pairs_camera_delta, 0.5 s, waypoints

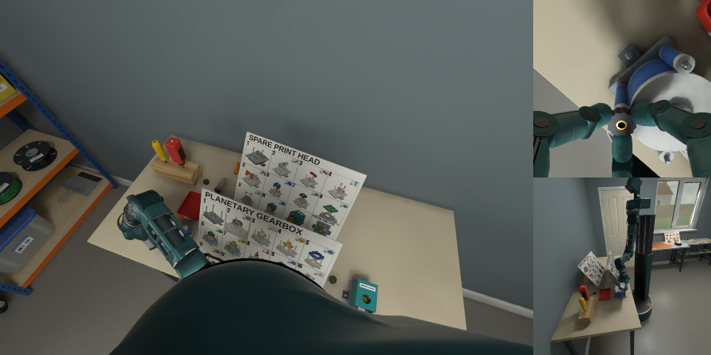R -375 200 790, 0 57 82, 100 2 -1, 20, tips 0 -19 152, 16 9 152, -15 9 152. Base. Camera 861, 0 -57 -82

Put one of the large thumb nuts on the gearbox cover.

position x=+0 y=+0 z=+1 rotation rx=+0.5 ry=+0.0 rz=+0.0 grip=+8 thumb thumb_x=+0 thumb_y=-5 thumb_z=+0 index index_x=+3 index_y=+2 index_z=+0 middle middle_x=-4 middle_y=+2 middle_z=+1 | base forward=+0 left=+0 turn_left=+0.0
